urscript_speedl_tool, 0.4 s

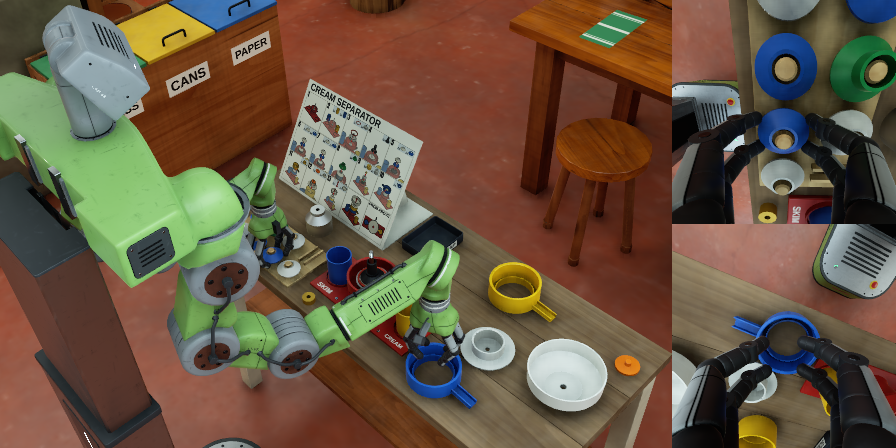R 107 1314 1028, 0 100 0, -91 0 42, 30, tips 19 -23 146, 18 23 147, -18 23 147, -18 -23 146. L -263 1410 1433, 0 100 0, 74 0 67, 47, tips 18 31 146, 18 -32 146, -18 -30 146, -18 29 146. Base. Camera 2174, -5 68 74, 100 7 0

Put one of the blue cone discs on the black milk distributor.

speedl(in_tool([0.000, 0.000, 0.000, 0.00, 0.00, 0.00]), a=5) # right
rq_move(195) # right
set_thumb([0.000, 0.000, 0.000]) # right
set_index([0.000, 0.000, 0.000]) # right
set_middle([0.000, 0.000, 0.000]) # right
set_ring([0.000, 0.000, 0.000]) # right
speedl(in_tool([0.000, -0.001, -0.016, 0.00, 0.00, 0.00]), a=5) # left
rq_move(193) # left
set_thumb([0.000, -0.012, -0.005]) # left
set_index([0.000, 0.017, -0.005]) # left
set_middle([0.000, 0.017, -0.006]) # left
set_ring([0.000, -0.018, -0.008]) # left
set_base([0.000, 0.000, 0.000])
